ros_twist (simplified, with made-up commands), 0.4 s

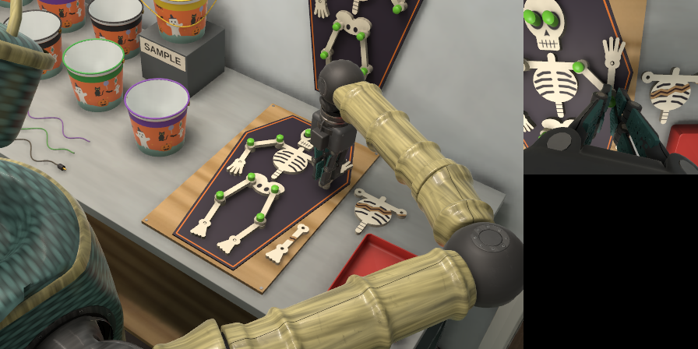R 762 1 56, -1 0 -100, -9 -100 0, 10. Camera -102 -589 1057, 53 48 -70, 70 -71 5

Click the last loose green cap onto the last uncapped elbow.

twist: {linear: {x: 0.005, y: 0.006, z: 0.000}, angular: {x: 0.00, y: 0.00, z: 0.00}}
gripper: {position: 0.000}
